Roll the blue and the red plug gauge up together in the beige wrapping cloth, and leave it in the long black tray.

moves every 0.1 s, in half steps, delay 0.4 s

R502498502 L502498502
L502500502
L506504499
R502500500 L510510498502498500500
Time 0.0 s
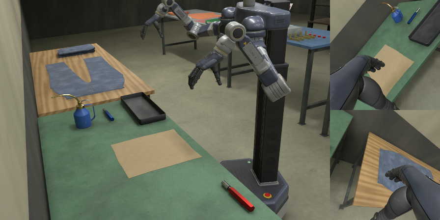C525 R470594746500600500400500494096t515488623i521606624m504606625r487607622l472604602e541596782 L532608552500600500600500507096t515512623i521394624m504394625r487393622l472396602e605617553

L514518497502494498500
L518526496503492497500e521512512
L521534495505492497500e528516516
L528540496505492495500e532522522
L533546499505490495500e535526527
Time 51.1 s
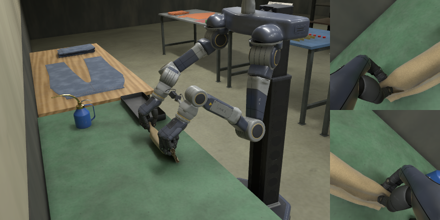C525 R471654553500600500408500461000t515535625i525550626m504549624r490541557l478542551e495621641 L491655504500600500592500539002t516468625i517450625m507452625r490459557l479459552e574651530

Rr500501500
Lt501467486r500499499
Lm499514491
hold
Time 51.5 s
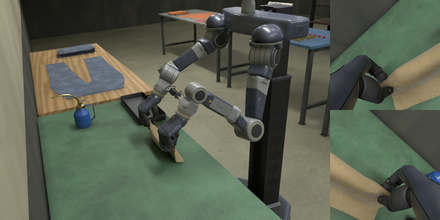C525 R470654553500600500408500461000t515535625i525550626m504549624r490543556l478542551e495620641 L491654504500600500592500539001t518468625i522450625m506452625r490458556l478459551e574651530

hold
hold
hold
R500478502 L500478502
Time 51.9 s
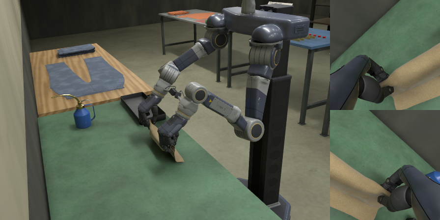C525 R470654553500600500408500461000t515535625i525550626m504549624r490543556l478542551e495620641 L491654504500600500592500539001t518467625i522450625m506452625r490457556l478459551e573651530

R501456504 L500456502
R500430510 L500430508
R497416521e480460502 L497414521
R483432553e479472534 L485430551
R472462586e486496565 L474460584
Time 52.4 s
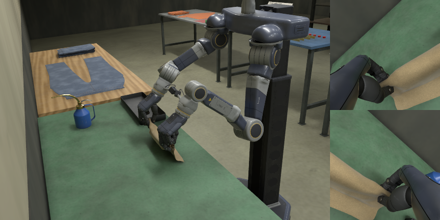C525 R470649553500600500408500461000t515535625i525550626m504549624r490543556l478542551e494619640 L491649504500600500592500539001t518467625i522450625m506452625r490457556l478459551e571650528

R468484604e496514583 L466482602
R467494606e505518585 L464490605
R466498604e511518586 L466496602
R468498602e517518582 L468500602
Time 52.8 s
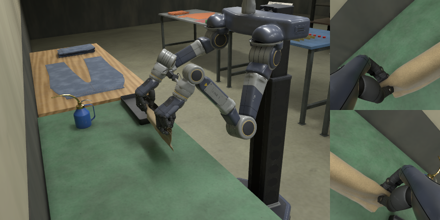C525 R466635567500600500408500461000t515535625i525550626m504549624r490543556l478542551e491614648 L487636517500600500592500539001t518467625i522450625m506452625r490457556l478459551e561644524

R468498602e521514581 L468500602500502500500
R466498604502502500500 L468498602
R466498604 L466498602
R468498602 L466498602i497515493
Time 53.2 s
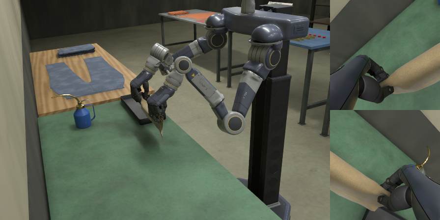C525 R458635589500600499408500461000t515535625i525550626m504549624r490543556l478542551e493619667 L479635540500600499592500539001t518467625i522450625m506452625r490457556l478459551e553642530

R468498602 L465498600
R468498602e536504559 L467498600e458470542
R468498602e535500556 L467498600
R466496602e533500548 L467498600
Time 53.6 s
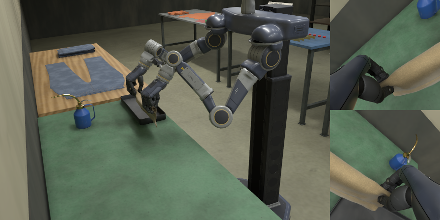C525 R450635612500600500407500462000t515535625i525550626m504549624r490543556l478542551e500622683 L471635562500600499592500538001t518467625i522449625m506452625r490457556l478459551e543638539

R468496602e532500542 L467498600
R469500597e531500536 L467502598
R472520586500502500500e530508526 L470522585502502502500
R479542570 L481544568
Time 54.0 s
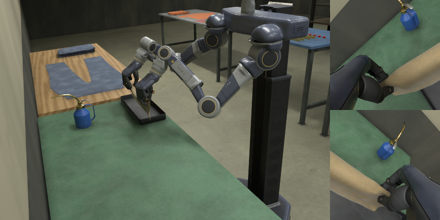C525 R442635635500600500407500462000t515535625i525550626m504549624r490543556l478542551e508623696 L463635585500600499592500538001t518467625i521449625m506452625r490457556l478459551e534631549

R502560543 L501562541
R523566519 L522568517
R538556512 L537560510
R542542513 L543548511
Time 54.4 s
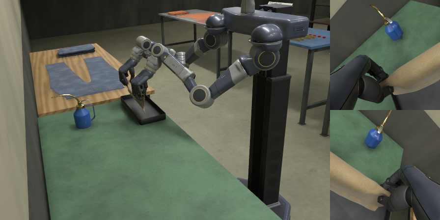C525 R437642653501600500407500463000t515535625i525550626m504549624r490543556l478542551e516626702 L457642603500600500593500538001t518467625i521449625m506452625r490457556l478459551e530626561

R536540512 L535544510
R524542507e536522496 L522544505
R509538502 L508540500
R498530498 L499532494
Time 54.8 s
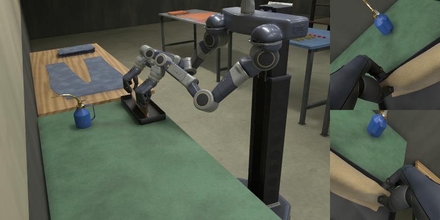C525 R443653655500600500407500463000t515535625i525550626m504549624r490543556l478542551e528636701 L464653606500600500593500538001t518467625i521449625m506452625r490457556l478459551e536634561

R497518497 L497516495
L502504498
hold
R502498500
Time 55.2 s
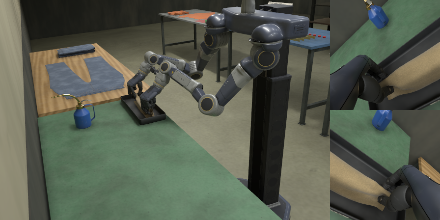C525 R445662656500600500407500463000t515535625i525549625m504549624r490543556l478542551e533640700 L465662606500600500593500538001t518467625i521449625m506452625r490457556l478459551e540637561

hold
hold
R502498498 L501500496
R501498496
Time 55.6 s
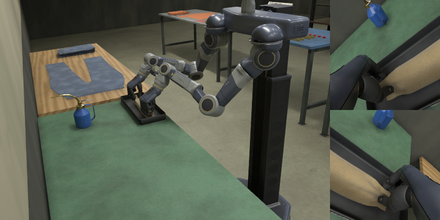C525 R445663656500600500407500463000t515535625i525549625m504549624r490543556l478542551e533640700 L465662606500600500593500538001t518467625i521449625m506452625r490457556l478459551e540638561

hold
L503498497
hold
hold
R504498499
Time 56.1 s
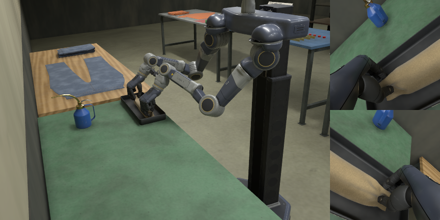C525 R445663656500600500407500463000t515535625i525549625m504549624r490543556l478542551e533640700 L465663606500600500593500538001t518467625i521449625m506452625r490457556l478459551e540638561

Rt503526490i496490496m501494496r500499501l500500501 Lt500475490i500510496m500508495r500500501l500500501
R502496500t501504497i500511501m502512500r500499502l500500503 L502496498t498495498i503491501m501488500r500501504l500500503
Rt500482499i500527501m502528501r500497506l501498507 Lt497516500i502473501m500474501r500502508l501502507
R502496498t500474500i500532500m500524501r500498506l501497507 L502494500t496523500i500470500m499474501r500501505l500502504
R503492497i498519499m500519501 L504492499t498524500i499478499m498481500l500501502
R504476499t500489500i498509499m500510500r500500502 L504478499t499511500m499488499r500500502l500500502
R504458499r500500502 L504458499t500502499i500498499m499494499
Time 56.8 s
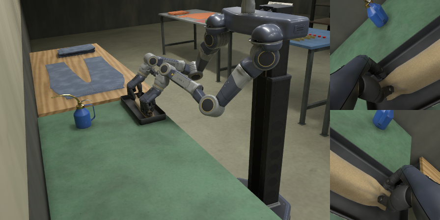C525 R445662656500600500407500463003t516537624i526555626m506556624r490542558l478542553e533640700 L465662606500600500593500538006t518466624i524444626m508445625r490458558l478459553e540638560

R504432501r500500502 L506432501t500499500
R511412504r500500502e467460526 L511410504r500500502l501500501
R529404510t500501500e476458530 L529404510e468462511
R545410516r500500501e490466527 L545412516r500501501l500500501
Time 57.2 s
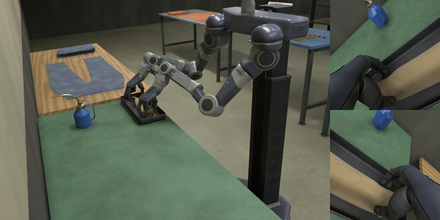C525 R445659656500600500407500463054t515511624i524581626m506581626r490540563l479539559e531638701 L465659606500600500593500538056t515490624i523418626m506419625r490459563l478461557e539636561

R542434515e499478521 L542436515r500501501
R533460511 L531460511
R524472507 L525472509
R522474507 L523472509e498492519
